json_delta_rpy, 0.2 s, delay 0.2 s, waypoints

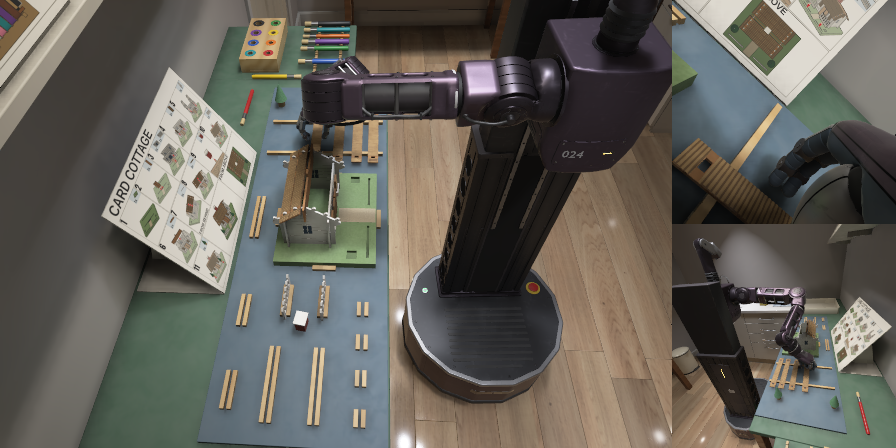R -180 -524 42, 0 0 -100, -5 -100 0, 29, tips 13 18 105, 20 60 106, 6 61 106, -8 34 55, -18 33 49. Base. Camera 740 -430 877, -60 -4 -80, 0 100 -5

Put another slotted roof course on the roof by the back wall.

{"arm": {"position": {"x": 0.2, "y": -0.2, "z": -11.9}, "rotation": {"roll": 0.5, "pitch": 0.2, "yaw": 0.0}, "grip": 0.38, "thumb": {"thumb_x": 0.1, "thumb_y": 0.1, "thumb_z": 0.0}, "index": {"index_x": 0.1, "index_y": 0.2, "index_z": 0.0}, "middle": {"middle_x": 0.0, "middle_y": -0.4, "middle_z": 0.0}, "ring": {"ring_x": 0.0, "ring_y": 0.0, "ring_z": -0.3}, "little": {"little_x": 0.1, "little_y": 0.0, "little_z": -0.4}}, "base": {"forward": -0.2, "left": -0.1, "turn_left": 0.0}}
